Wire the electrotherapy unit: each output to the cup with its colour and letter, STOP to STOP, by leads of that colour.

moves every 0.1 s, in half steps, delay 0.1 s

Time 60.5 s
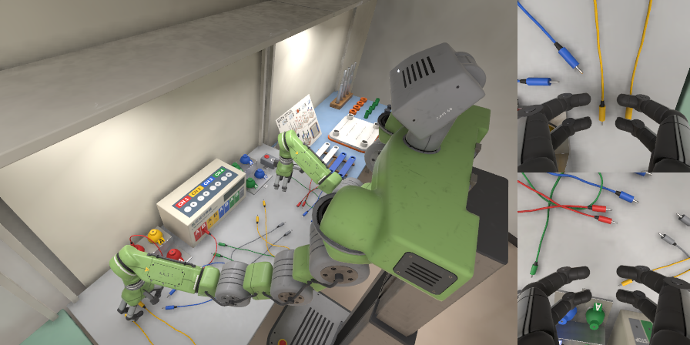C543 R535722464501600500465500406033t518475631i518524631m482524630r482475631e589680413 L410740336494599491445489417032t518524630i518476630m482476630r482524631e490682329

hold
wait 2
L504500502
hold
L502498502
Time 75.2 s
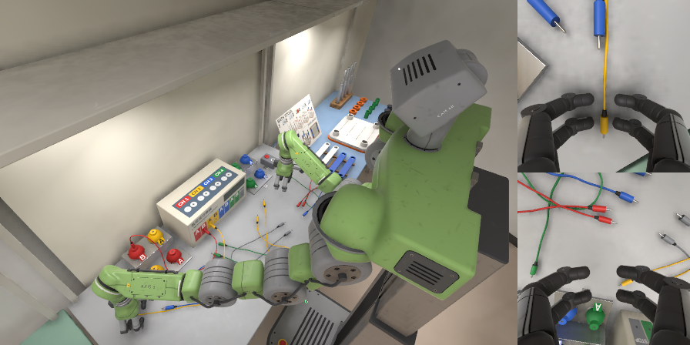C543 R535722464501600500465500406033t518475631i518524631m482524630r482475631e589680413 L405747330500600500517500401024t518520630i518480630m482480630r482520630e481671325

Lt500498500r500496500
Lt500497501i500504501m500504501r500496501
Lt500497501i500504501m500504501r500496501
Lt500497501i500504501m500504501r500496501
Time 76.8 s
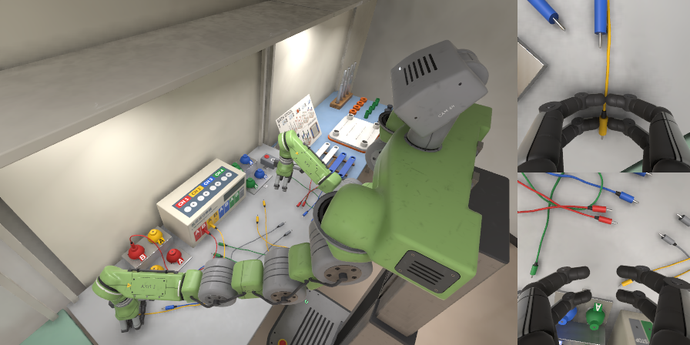C543 R535722464501600500465500406033t518475631i518524631m482524630r482475631e589680413 L404748331500600500517500401000t518509630i518494630m482489629r482511629e480671325

L504478500502498500500t500481485i500528475m500527479r500473479
L503456506506496501500
L504444514513486507500t500481486
L507446523521478510500
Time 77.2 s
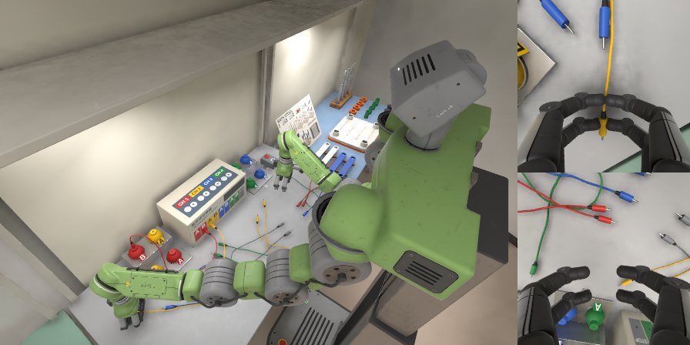C543 R535722464501600500465500406033t518475631i518524631m482524630r482475631e589680413 L404742332499600503520503402000t518508629i518494630m482489629r482510629e482671325

L506450534527472509500i500529476
L505452544533468510500t500481485i500529475
L505452560544460511500m500527480
L505450574553452510500r500473480
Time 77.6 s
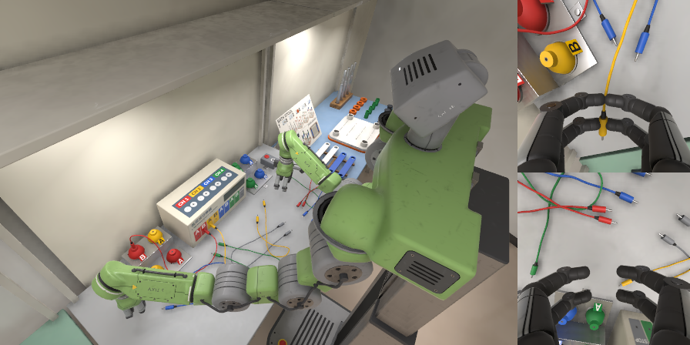C543 R535722464501600500465500406033t518475631i518524631m482524630r482475631e589680413 L405730343486595527544531416000t518508630i518495630m482489629r482510629e491674323

L505450578559448507500
L505452580565446505500
L505454580569446502500
L505456578572450498500
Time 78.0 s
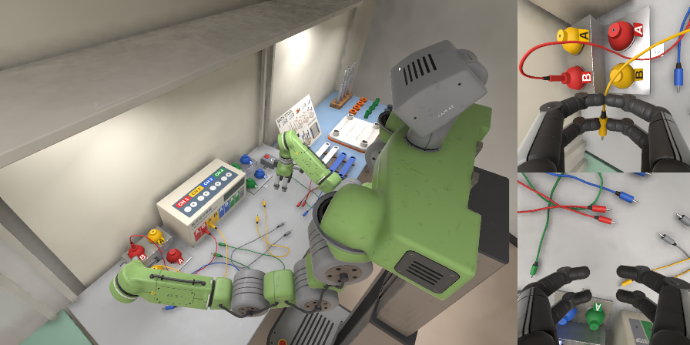C543 R535722464501600500465500406033t518475631i518524631m482524630r482475631e589680413 L405719361465574557568562460000t518508630i518495630m482489629r482510629e504681322

L505456574574454493500
L504456572575458489500
L504456572577462483500
L505456574578466479500
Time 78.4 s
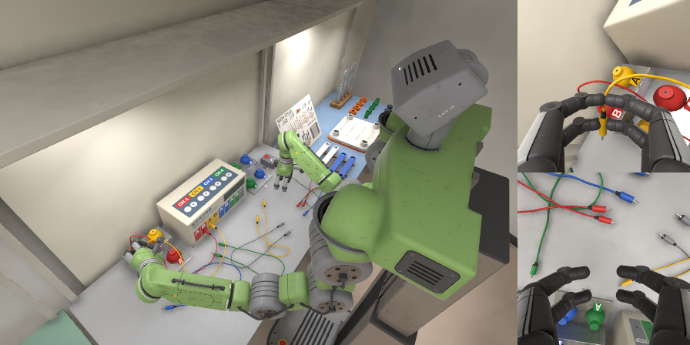C543 R535722464501600500465500406033t518475631i518524631m482524630r482475631e589680413 L405709377449542575577561519000t518508630i518495630m482489629r482510629e514686323

L505456576578472475500
L503458574573478473500
L500468568563486473500
L497482561553490474500
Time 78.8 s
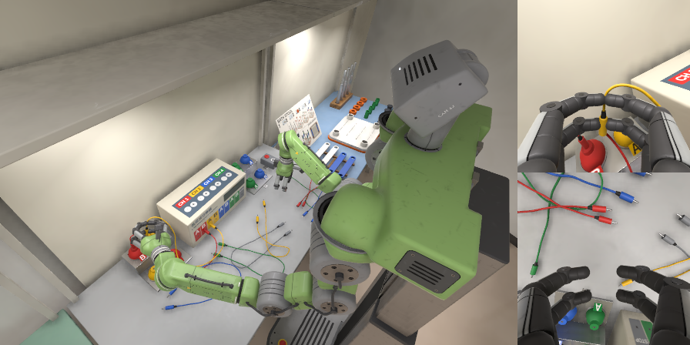C543 R535722464501600500465500406033t518475631i518524631m482524630r482475631e589680413 L405699393441512580580524556000t518508630i518495630m482489629r482510629e518689327

L489510546542492477500
L487532530532494482500
L491538513517496490500
L498532502506498497500
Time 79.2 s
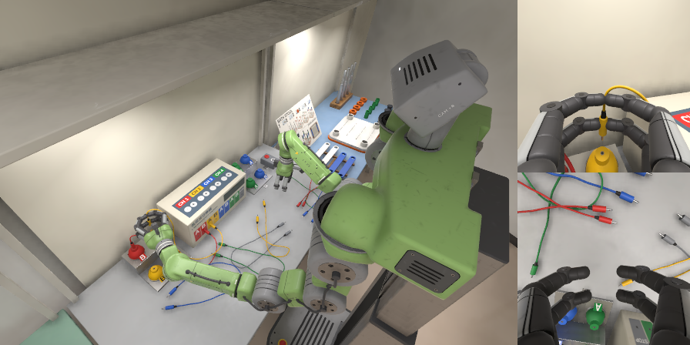C543 R535722464501600500465500406033t518475631i518524631m482524630r482475631e589680413 L402704400438501578578499562000t518508630i518495630m482489629r482510629e515691329

L502522500
L502512500
L502504500
hold
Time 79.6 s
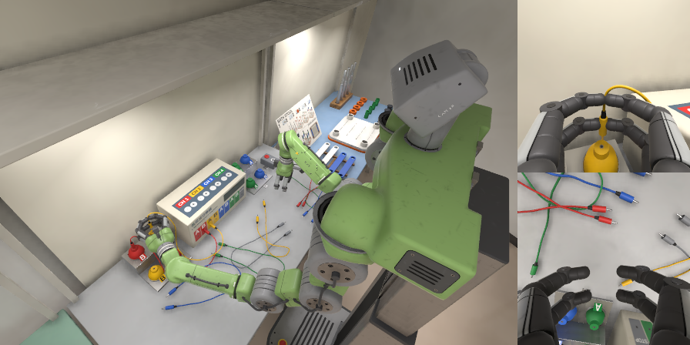C543 R535722464501600500465500406033t518475631i518524631m482524630r482475631e589680413 L402707400438500578578499562000t518508630i518495630m482489629r482510629e514692330

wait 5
L502498498
hold
hold
L502510498
L500520496502500498500
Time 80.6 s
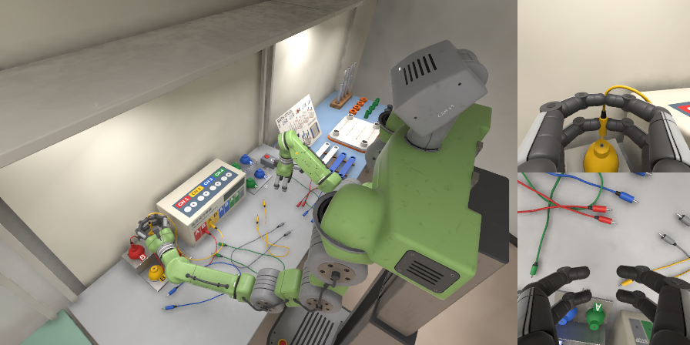C543 R535722464501600500465500406033t518475631i518524631m482524630r482475631e589680413 L402707400438500578578499562000t518508630i518495630m482489629r482510629e514692330

L500522496
L500518498
L502526500
L504536500
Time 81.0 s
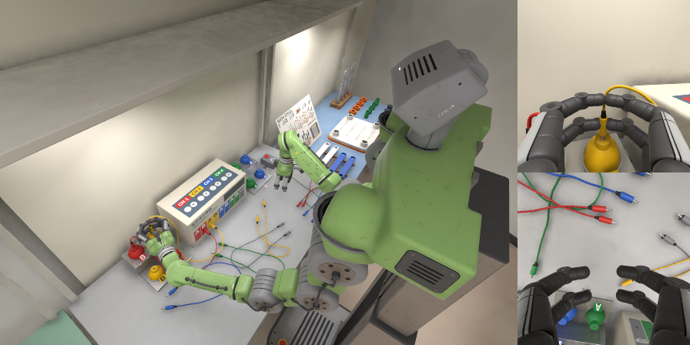C543 R535722464501600500465500406033t518475631i518524631m482524630r482475631e589680413 L402713400438500578578498562000t518508630i518495630m482490629r482510629e513693330

L502536498
L504536498
L504532498
hold
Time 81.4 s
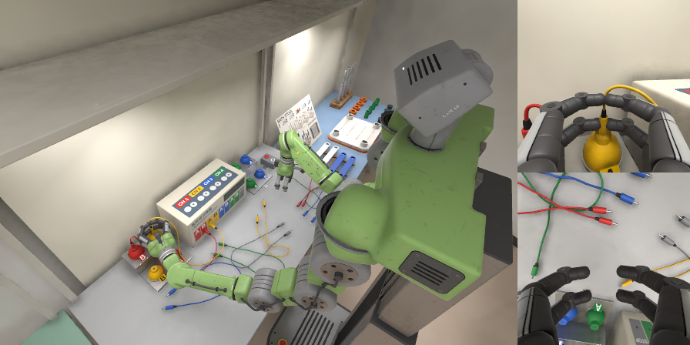C543 R536721464500600500465500406033t518475631i518524631m482524630r482475631e589680414 L402714400438499578578498562000t518508630i518495630m482490629r482510629e511693330

L502532498
hold
L504528498
L502514498
L502498498m500527479
L502496498
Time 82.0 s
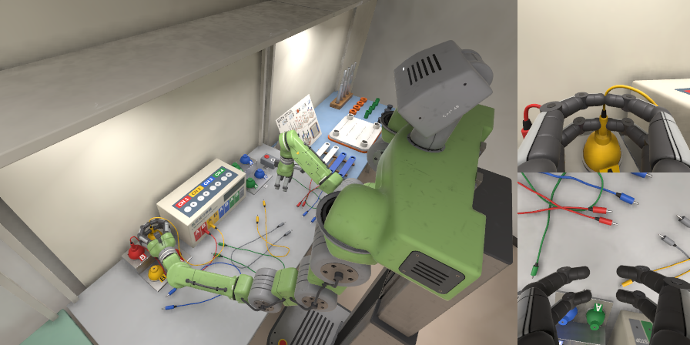C543 R536722464500600500465500406033t518475631i518524631m482524630r482475631e588680414 L402714400438500578578498562000t518508630i518495630m482490629r482510629e512693330

L502496498
hold
hold
R494502487 L502498498t500481486i500529476m500527480r500473480
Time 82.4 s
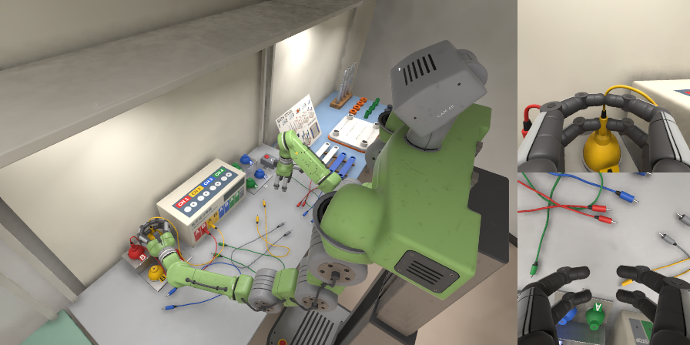C543 R535722464501600500465500406033t518475631i518524631m482524630r482475631e589680413 L402714400438501578578498562000t518508630i518495630m482490629r482510629e513693330

R483506472500504500500 L502502498t500490497i500519491m500518494r500482494
R478508462500512500500 Lt500515513i500489511m500491512r500509512
R473508459500520500500 L502500498500500498500t500533515i500466514m500467517r500533517
R469512455500528500500 Lt500540513i500455513m500463514r500536514
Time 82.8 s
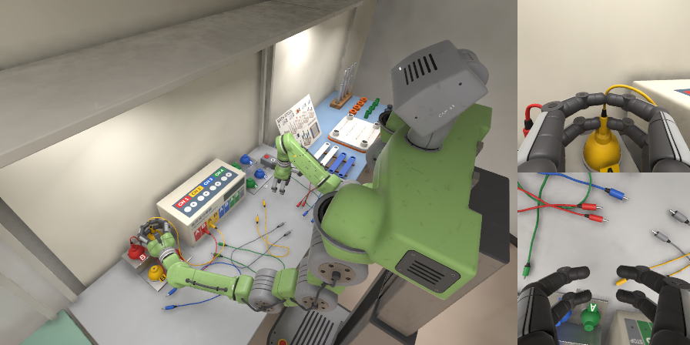C543 R532723459501600500461500408033t518475631i518524631m482524630r482475631e588682412 L402714399438501578578498562000t518509634i518495634m482489633r482512633e513694330

R466512454500536500500 L500498502t500529505i500464507m500468507r500531507
R468510451500542502500 L505498495i500483502m500486501r500513501
R470510453500546502500 L511496489i500496500m500496500
R471510455500548502500 L518496482t500501498
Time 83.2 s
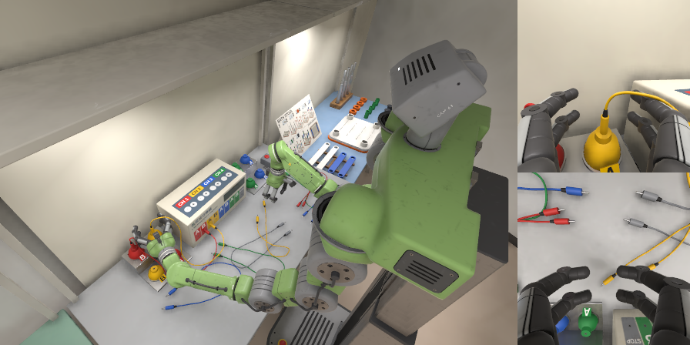C543 R525725449501600500439501421033t518475631i518524631m482524630r482475631e587685410 L402714399438501578578497562077t518547647i518454647m482453647r482547647e513693330

R471510455500548502500e487508495 L522496477m500501500
R471510457500548502500e487502495 L521494475
R469512457498550502500e483508496 L523490471
R469516457498552502500e481516496 L527484469498500498500t500500501
